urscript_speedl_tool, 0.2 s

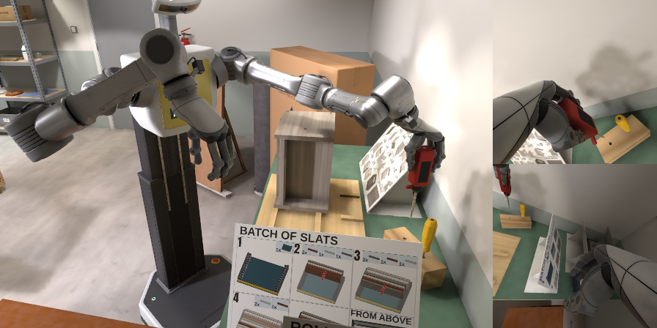R -86 324 643, -12 98 13, 77 18 -61, 43, tips 14 21 134, 25 80 135, 7 81 136, -11 81 131. L 463 452 848, 0 100 0, -99 0 -15, 35, tips 14 -25 134, 32 -74 135, 9 -77 136, -12 -65 130. Base. Camera 1509, -1 45 89, 100 3 0

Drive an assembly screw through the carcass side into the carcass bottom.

speedl(in_tool([0.000, 0.000, 0.000, 0.00, 0.00, 0.00]), a=5) # right
rq_move(148) # right
set_thumb([0.000, 0.000, 0.000]) # right
set_index([0.000, 0.000, 0.000]) # right
set_middle([0.000, 0.000, 0.000]) # right
set_ring([0.000, 0.000, 0.000]) # right
speedl(in_tool([0.000, 0.000, 0.000, 0.00, 0.00, 0.00]), a=5) # left
rq_move(206) # left
set_thumb([0.000, 0.000, 0.000]) # left
set_index([-0.001, 0.006, -0.001]) # left
set_middle([0.000, 0.000, 0.000]) # left
set_ring([0.001, -0.012, 0.006]) # left
set_base([0.000, 0.000, 0.00])
